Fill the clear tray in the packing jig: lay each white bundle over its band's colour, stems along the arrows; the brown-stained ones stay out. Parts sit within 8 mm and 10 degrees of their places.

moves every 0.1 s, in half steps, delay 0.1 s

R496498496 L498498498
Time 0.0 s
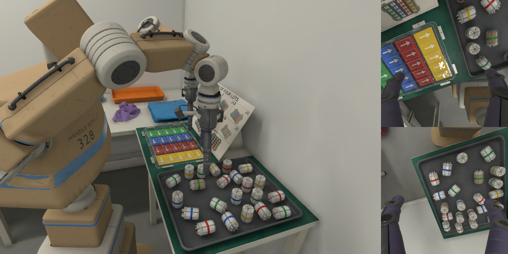C526 R518589387500600500495500600126t500426646i500574647e469519355 L506602469500600500505500400126t500575646i500426647e462520501

R496494496 L498494498
R496484498e503496508 L498482498e506494499
R496472498e507484507 L496468498e508484501
R496460498e505472507 L496458498e508474501
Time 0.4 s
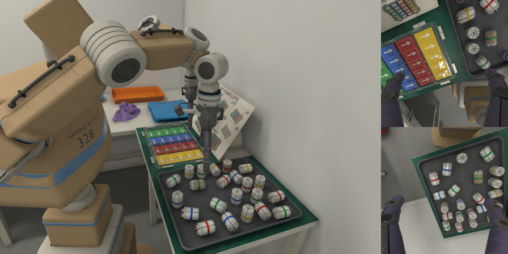C526 R518586387500600500495500600126t500426646i500574647e470517356 L506598469500600500504500400126t500575646i500426647e462518502

R496450496e502468514 L498450498e508468497
R498442496e496464521 L498442496e505462493
R496450496e498466516 L496448498e506464495
R496456496e501466510 L498454498e506464495
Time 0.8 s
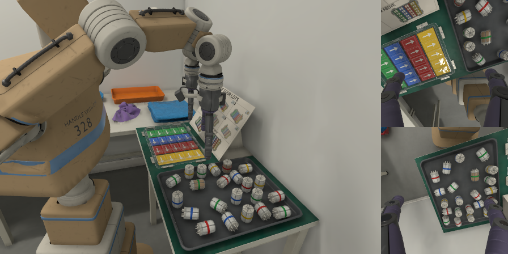C526 R518575387500600500495500600126t500426646i500574647e469508358 L506587469500600500504500400126t500575646i500426647e463510502

R496460498e503468508 L498458498e506466495
R496454496e501466510 L498454496e506464495
R496456496e501466508 L498454496e506466497
R496460496e503466506 L496456498e506466497
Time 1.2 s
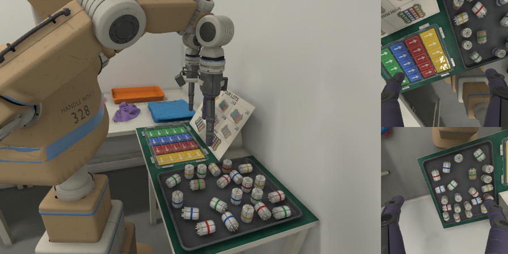C526 R518564387500600500495500600126t500426646i500574647e469500359 L506577469500600500505500400126t500575646i500426647e463502502

R496458496e503466506 L496456498e506466497
R496456496e501464508 L498454498e508466497
R496456496e501464508 L498454498e507466495
R496458496e502466504 L498458496e508468497
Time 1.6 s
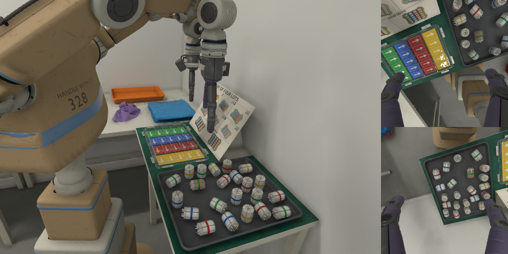C526 R518555387500600500495500600126t500426646i500574647e469491360 L506568469500600500504500400126t500575646i500426647e464494502

R496466496e508466497 L496466496e508468499
R496480496e507478495 L496480496e506478497
Re504494500 Le504492496
hold
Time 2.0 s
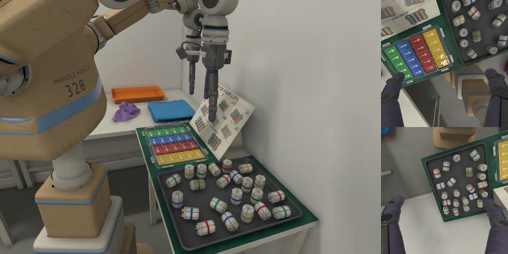C526 R518552387500600500495500600126t500426646i500574647e470485359 L506565469500600500504500400126t500575646i500426647e465489503

R494498497
hold
hold
B500500501
L498496498 B501501505
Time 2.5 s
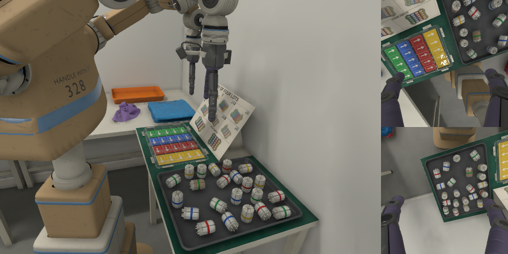C526 R518552387500600500495500600126t500426646i500574647e470485359 L506565469500600500505500400126t500575646i500426647e465489503

B502503513
B503506522
B504508530
B505509538
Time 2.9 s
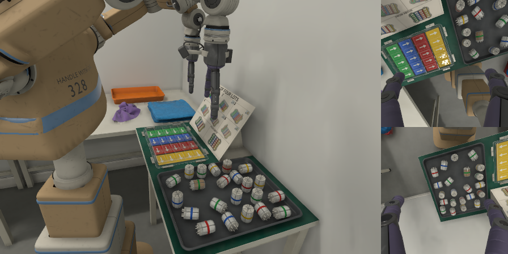C526 R520552396500600500489500599126t500426646i500574647e474485365 L503564477500600500511500401126t500575646i500426647e460489509

B506511545
B507513553
B507515559
B508516564
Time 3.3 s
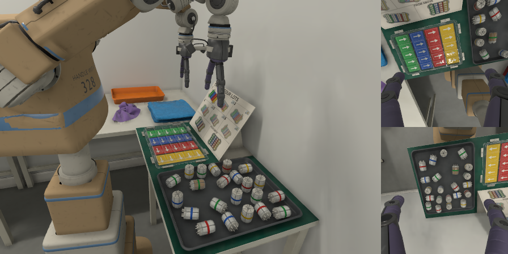C526 R523552416500600500476500597126t500426646i500574647e482485382 L495564494500600500524500403126t500575646i500426647e445489522

B508517569
B509519574
B510520577
B510520579
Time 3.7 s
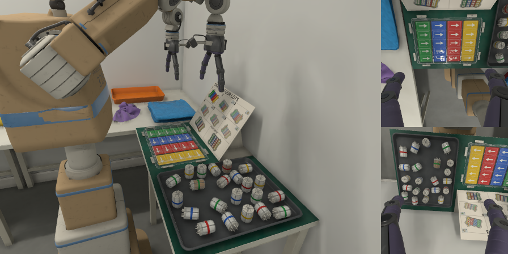C526 R521552449500600500456500590126t500426646i500574647e488485408 L477564520500600500544500410126t500575646i500426647e422489536

B509520581
B510521584
B510521584
B510521581
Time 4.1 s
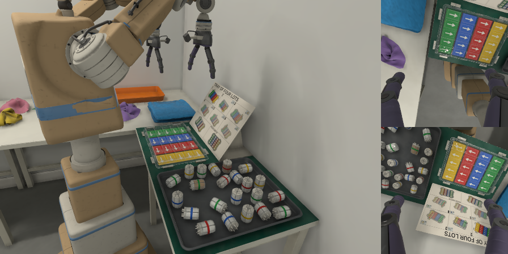C526 R508552490500600499433500574126t500426646i500574647e489485438 L446564546500600500567500426126t500575646i500426647e393489546

B510520579
B509520577
B509519574
B509517570
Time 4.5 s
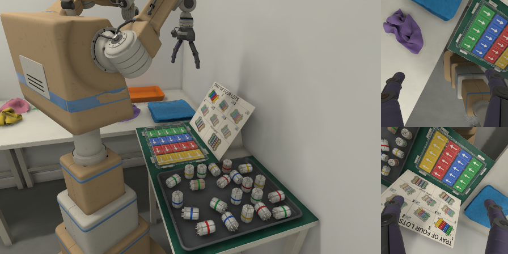C526 R492552517500600499419501559126t500426646i500574647e483485465 L420564559500600500581500441126t500575646i500426647e365489548

B508516566
B507515558
B506513551
B506511545
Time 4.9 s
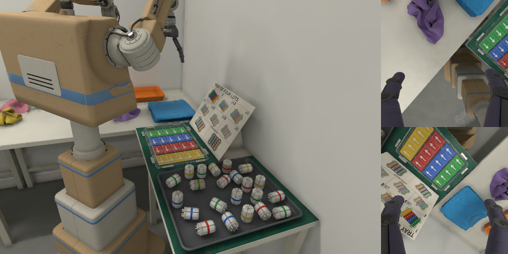C526 R472552539500600499409501542126t500426646i500574647e474485485 L394564566500600500590500457126t500575646i500426647e343489545

B505509539
B504508530
B503506521
B502503513
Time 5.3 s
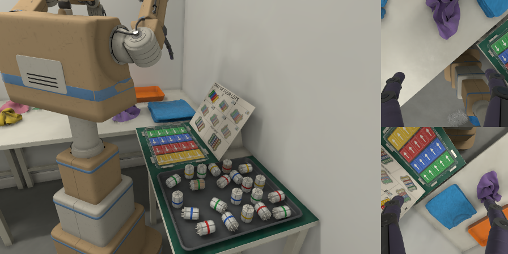C526 R459552550500600500405501532126t500426646i500574647e467485495 L378564568500600500595500468126t500575646i500426647e331489542

hold
hold
hold
hold
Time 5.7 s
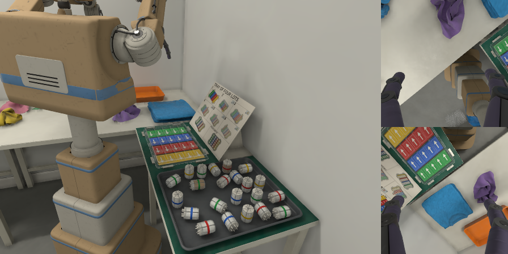C526 R458552550500600500405500531126t500426646i500574647e467485495 L377564568500600500595500469126t500575646i500426647e331489542

hold
hold
hold
R505500491500498500500
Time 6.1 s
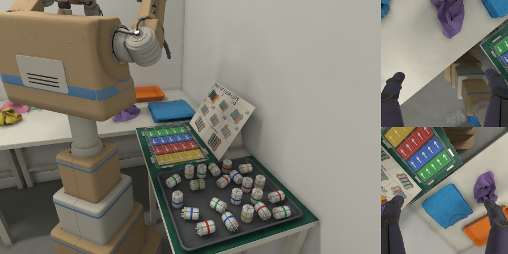C526 R458552550500600500405500531126t500426646i500574647e467485495 L377564568500600500595500469126t500575646i500426647e331489542

R513504486500490500500
R526508479500478500500e545484487
R548514464500460500500e575472471
R565522450500444500500e592474461
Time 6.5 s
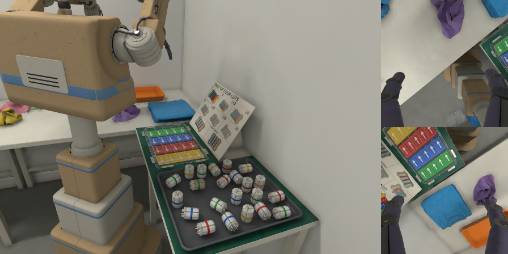C526 R462553548501600499402501519126t500426646i500574647e477481492 L377564568500600500595500469126t500575646i500426647e331489542

R574526443500434502500
R580528440500428502500
R578528443500428500500
R580528442500428500500
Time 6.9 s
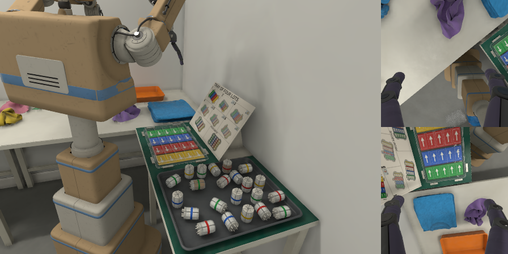C526 R478560536500600500405500469126t500426646i500574647e498478481 L377564568500600500595500469126t500575646i500426647e331489542

R578526443498428500500e570514460
R578526443500428498500e570522460
R578528443500430498500
R580528442500428498500e557522455
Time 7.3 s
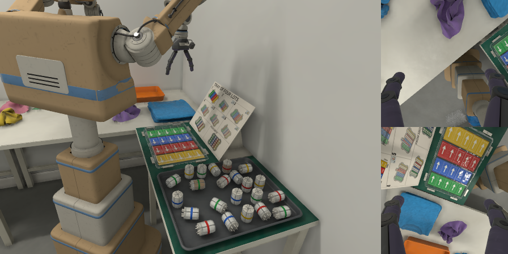C526 R495566525500600501434500424126t500426646i500574647e513482471 L377564568500600500595500469126t500575646i500426647e331489542

R580528442498426500500e559532455
R578528443498426498500
R578528443500426498500
R578526443500426498500e540530449
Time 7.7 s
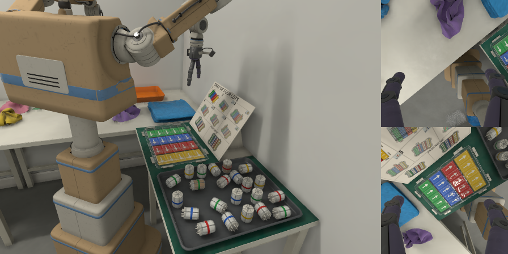C526 R513573512499600500484500401126t500426646i500574647e525487459 L377564568500600500595500469126t500575646i500426647e331489542

R578528443500426498500e541538451
R576528445500428498500
R576526445500428498500
R574524445500430498500e525538457
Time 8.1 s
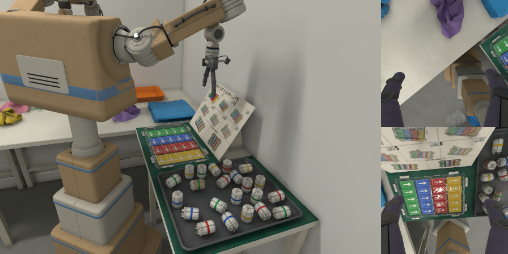C526 R530579501499600500537500407126t500426646i500574647e533495447 L377564568500600500595500469126t500575646i500426647e331489542

R563520452500438498500
R548518462500450498500
R531510476500468498500
R518504486500480498500
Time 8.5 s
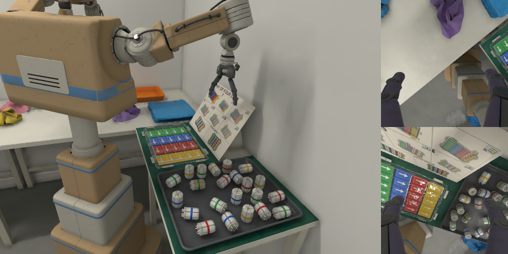C526 R544585491499600500573501432126t500426646i500574647e536501440 L377564568500600500595500469126t500575646i500426647e331489542

R505500491
hold
R498496498500500498500
hold
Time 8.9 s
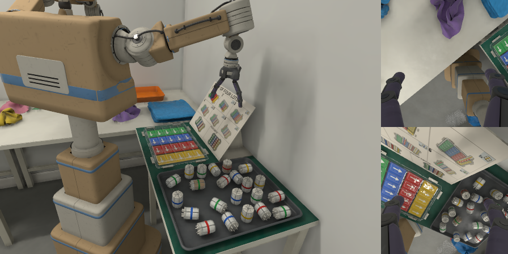C526 R545585490500600500576500435126t500426646i500574647e536502439 L377564568500600500595500469126t500575646i500426647e331489542

hold
hold
R496494498
R494492497
hold
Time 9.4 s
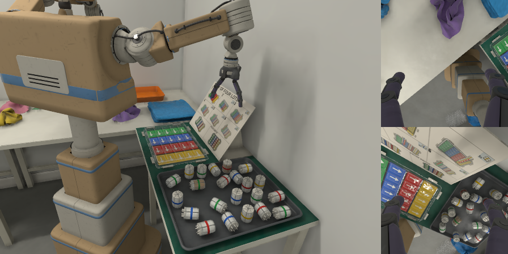C526 R545585490500600500576500435126t500426646i500574647e536502439 L377564568500600500595500469126t500575646i500426647e331489542

hold
R493502493502512498500t500502500i500498500
R488508487504528496500t500512500i500488500
R483516476507548491500
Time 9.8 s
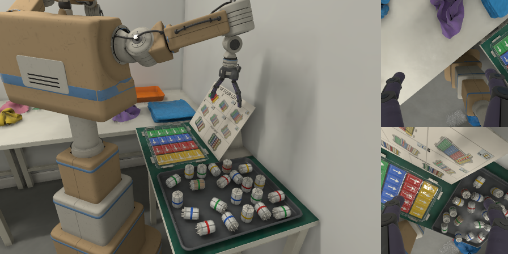C526 R544586489502600501569499427123t500430647i500569647e537504437 L377564568500600500595500469126t500575646i500426647e331489542

R476522469509568487500t500510499i500490499
R474526465508578485500t500507499i500490499
R472530463506584483500t500506500i500489500
R472532463504586481500t500505500i500488500
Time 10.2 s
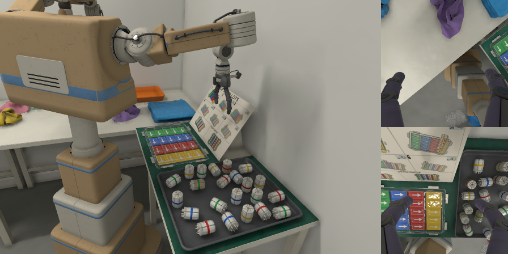C526 R539593481516599502512500401093t500443646i500553647e539510431 L377564568500600500595500469126t500575646i500426647e331489542

R472530465500586482500t500506500i500487500e495478547
R474530465496586482500t500507500i500488500
R474530465494584483500t500508500i500488500
R474530465492586483500t500508500i500490500
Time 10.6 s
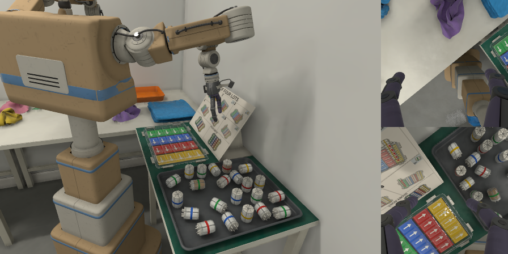C526 R534600473526595485451499413070t500452646i500538647e537506443 L377564568500600500595500469126t500575646i500426647e331489542

R474530465490586485500t500508500i500495500
R476530467486588487500t500508500i500496500e484506570
R476530469485584490500t500510500
R478530466483584492500t500503500i500492499
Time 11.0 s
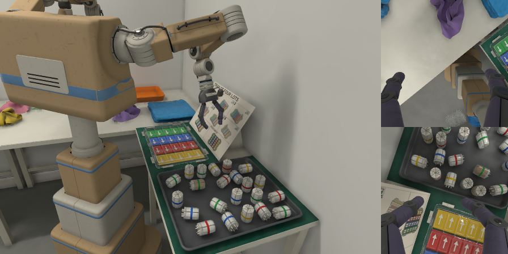C526 R529607466519591462411499454056t500461646i500534647e534508458 L377564568500600500595500469126t500575646i500426647e331489542

R478530464483584494500t500514498i500477494
R480532464482584498500t500505499i500494499
R480532462482586500500t500501500i500507501
R482532464482584504500t500496501i500513503
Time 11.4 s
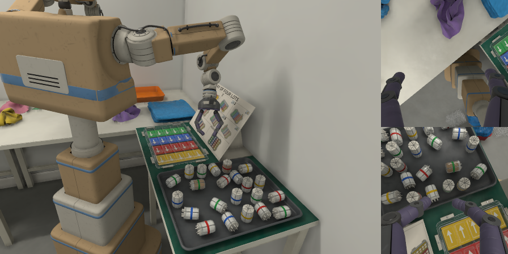C526 R524614458491584446401500517039t500469645i500524645e536517459 L377564568500600500595500469126t500575646i500426647e331489542

R482534464483584508500
R480534462485584510500
R479536460487584510500
R481538458489582513500i500501500e512554432
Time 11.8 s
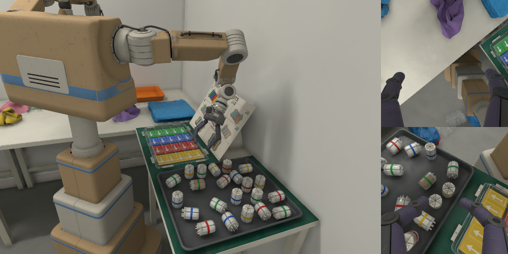C526 R519622451452575455431500572049t500466646i500532647e539527449 L377564568500600500595500469126t500575646i500426647e331489542

R481540460492580515500e506554427
R482538464493572513500e502544433
R484536470495558511500e498536448
R490530483499534506500
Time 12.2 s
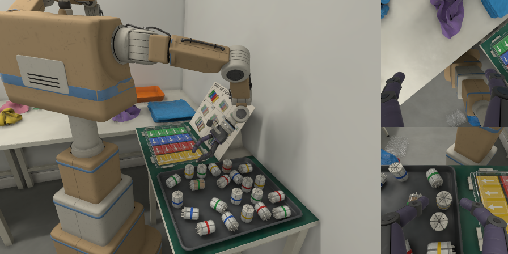C526 R515631444428567483477501597050t500466646i500533646e540537435 L377564568500600500595500469126t500575646i500426647e331489542

R493522493502516502500
R496510498
R498502498
R498498498500500500500
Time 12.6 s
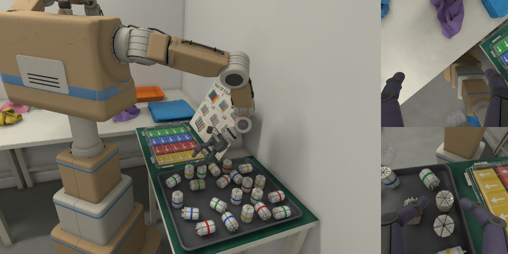C526 R515635443426566488484500599050t500466646i500533646e539539434 L377564568500600500595500469126t500575646i500426647e331489542

hold
hold
R492506499
R488518497
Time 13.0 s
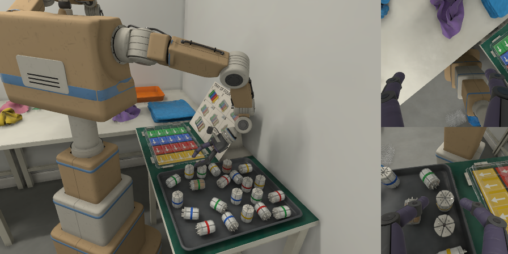C526 R514636443426566488485500599050t500466646i500533646e539540434 L377564568500600500595500469126t500575646i500426647e331489542

R483528496
R481536496
R483534496
R488526497
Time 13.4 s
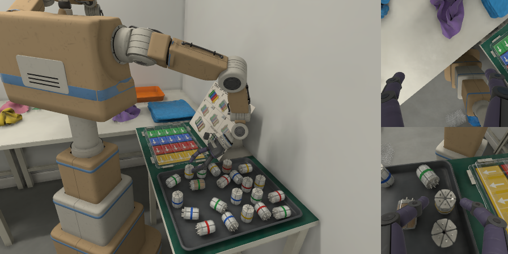C526 R511643443425566488484500599050t500466646i500533646e538545436 L377564568500600500595500469126t500575646i500426647e331489542

R492516497
R494508499
R496502498
hold
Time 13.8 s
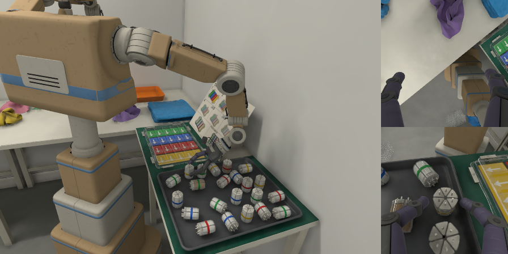C526 R510646443426566488484500599050t500466646i500533646e538547437 L377564568500600500595500469126t500575646i500426647e331489542

R498498498
hold
Rt500505500i500495500
hold
Rt500505500i500495500
Rt500505500i500495500
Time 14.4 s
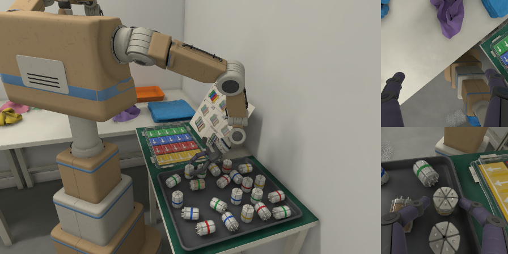C526 R510646442426566488485500599042t500471646i500529647e538547437 L377564568500600500595500469126t500575646i500426647e331489542

Rt500505500i500495500
Rt500505500i500495500
Rt500502499i500496499
Rt500506498i500489497
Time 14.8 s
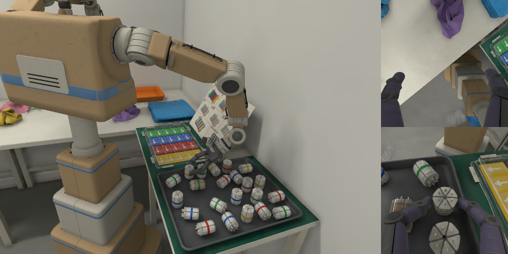C526 R510646442426566488485500599036t500474646i500526647e538547437 L377564568500600500595500469126t500575646i500426647e331489542

Rt500510496i500483494
Rt500512496i500482494
R498494500502498500500t500512497
R498480502502496498500t500512497
